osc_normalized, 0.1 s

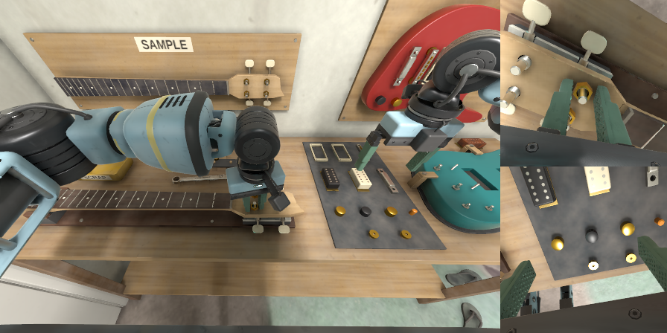R 479 -309 1016, 0 0 -100, -1 -100 0, 110. L 428 -8 926, 0 0 -100, -23 97 0, 24. Base. Camera 198 1 1302, 69 0 -72, 1 -100 0

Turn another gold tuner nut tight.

[0.000, 0.000, 0.000, 0.000, 0.000, 0.000, -0.98, 0.002, 0.001, 0.000, -0.013, -0.003, 0.349, 0.56, 0.000, 0.000, 0.000]
